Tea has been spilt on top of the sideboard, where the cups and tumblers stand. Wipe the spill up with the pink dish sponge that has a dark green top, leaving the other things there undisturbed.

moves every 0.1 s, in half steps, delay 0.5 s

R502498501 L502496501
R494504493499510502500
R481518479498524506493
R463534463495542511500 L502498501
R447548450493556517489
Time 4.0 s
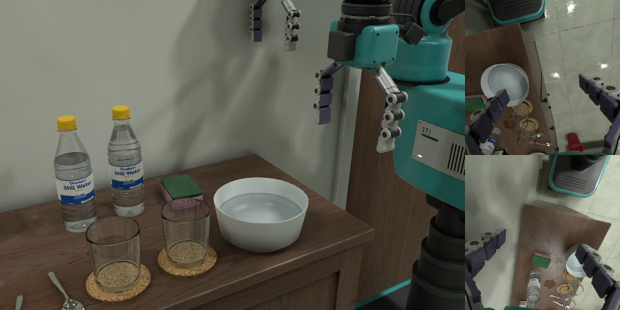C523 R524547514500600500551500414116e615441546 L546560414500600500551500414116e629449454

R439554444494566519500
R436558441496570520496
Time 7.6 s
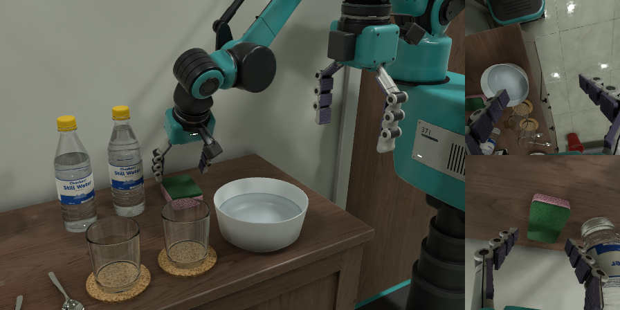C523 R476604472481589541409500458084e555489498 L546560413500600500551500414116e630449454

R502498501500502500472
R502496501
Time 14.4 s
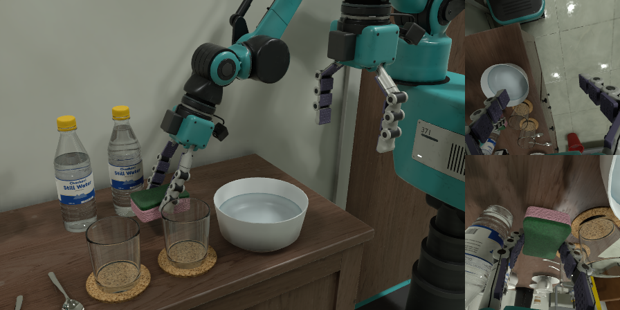C523 R470601443461589477550500413057e558481503 L546560413500600500551500414116e630449454

R510498543500574500500
R503498540502574501500
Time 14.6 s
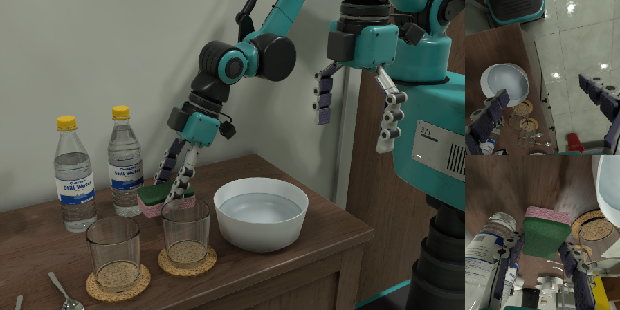C523 R473600446459589481542500409057e559479504 L546560413500600500551500414116e630449454

R500500537502574501500
R497502538502574501500
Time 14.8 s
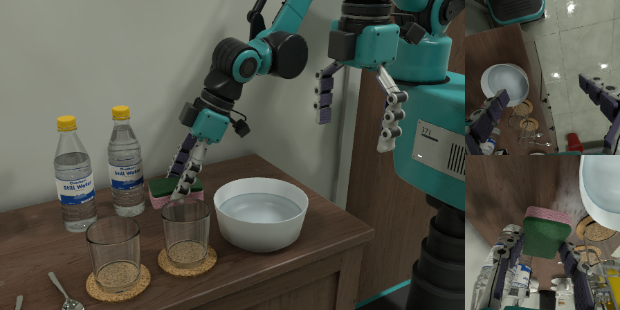C523 R477599451456589489525500403057e562476504 L546560414500600500551500414116e630449454

R496504535500574500500
R494506536500574500500
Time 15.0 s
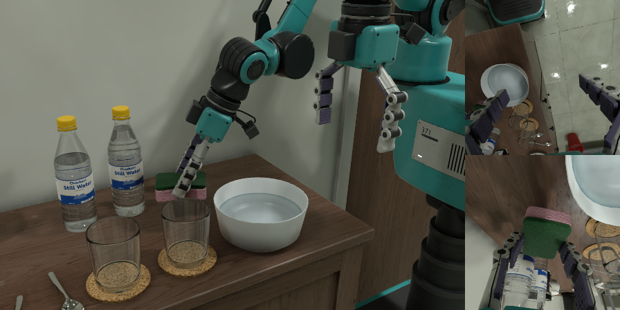C523 R478599455455589498503500400057e563475503 L546560414500600500551500414116e630449454

R492510536500574500500
R492514536500574500500
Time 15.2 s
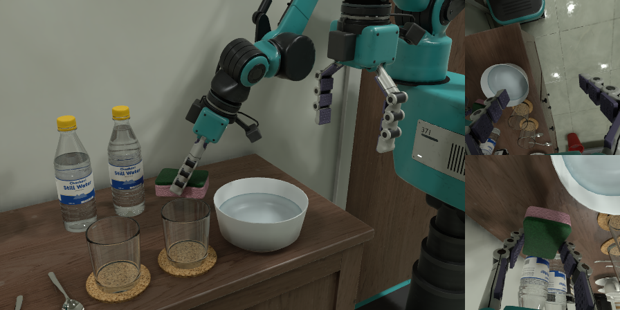C523 R479600458455589506486500401057e564476501 L546560413500600500551500414116e630449454

R492528536500570500500
R493542532500562500500
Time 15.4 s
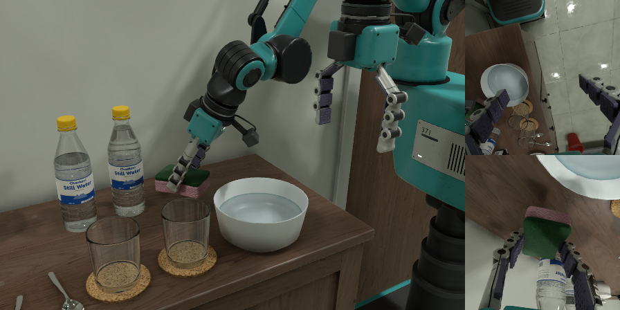C523 R478600462459589519459500409057e563478500 L546560413500600500551500414116e630449454

R495548524500544500500
R497544514500526500500
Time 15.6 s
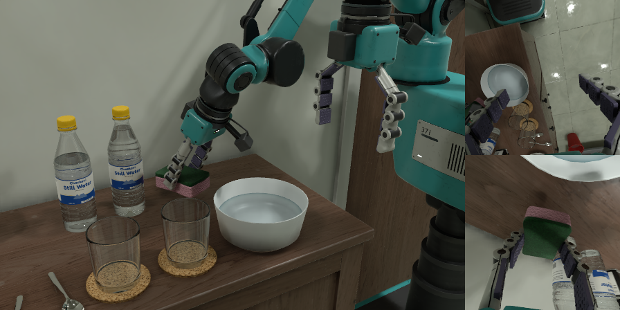C523 R478601464462589525444500417057e561481499 L546560413500600500551500414116e630449454

R500528506
hold
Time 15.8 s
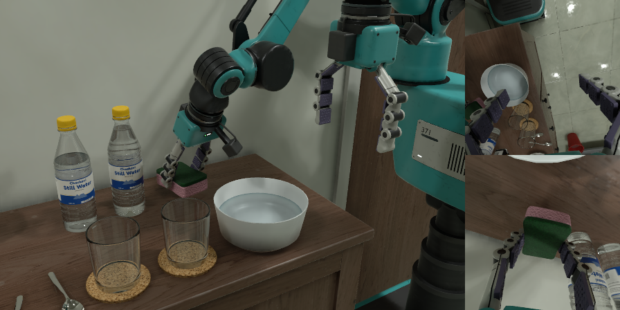C523 R477603468471589535423500436057e559484498 L546560413500600500551500414116e630449454

hold
R502498501
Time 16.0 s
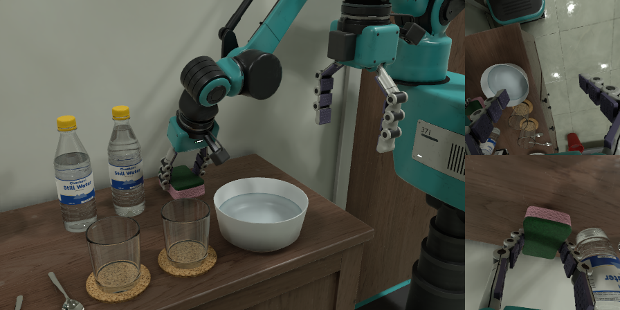C523 R476607470478589539413500451057e556490497 L546560413500600500551500414116e630449454

hold
hold
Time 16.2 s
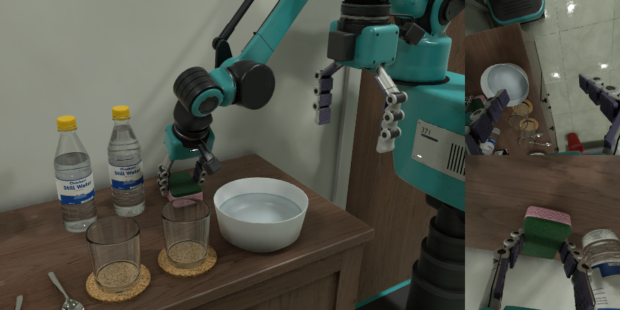C523 R475611471481589541409500458057e553494497 L546560413500600500551500414116e630449454

hold
R502496501500500500527
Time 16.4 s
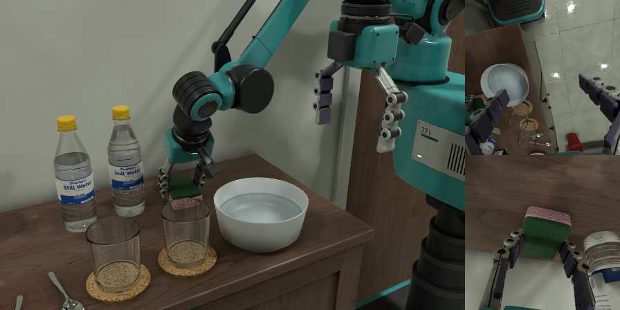C523 R476612472481589541409500458057e553496496 L546560413500600500551500414116e630449454

hold
hold
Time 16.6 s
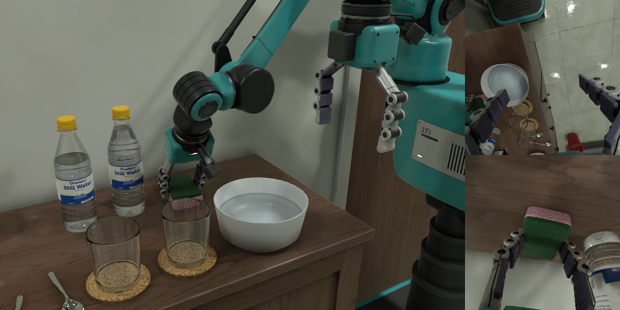C523 R476612472481589541409500458057e553496496 L546560414500600500551500414116e630449454

hold
hold
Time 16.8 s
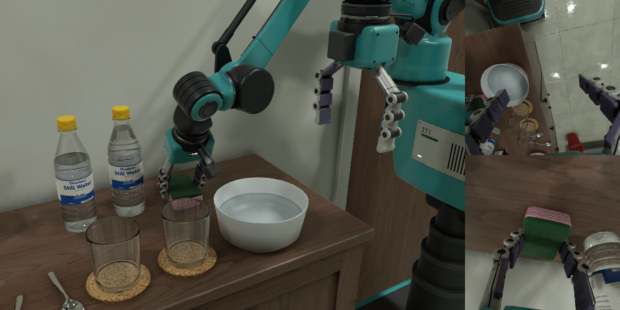C523 R476612472481589541409500458057e553496496 L546560414500600500551500414116e630449454

hold
R501484503
